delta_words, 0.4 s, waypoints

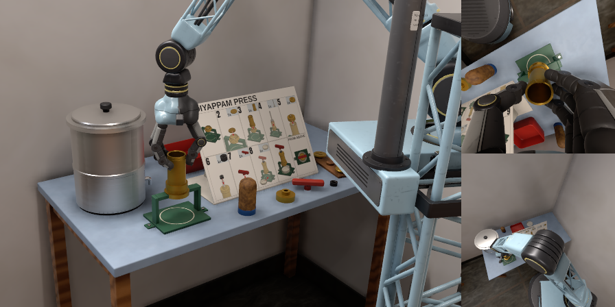R -125 584 1365, 1 100 -1, -99 0 -12, 43, tips 0 -32 176, 30 20 176, 0 35 179, -30 20 176. Camera 768, 1 38 92, 100 -3 0

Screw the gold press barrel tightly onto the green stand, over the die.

R left 2 up 2 away 2 cw 38 close 15t500515496i500500500m500480495r500499499
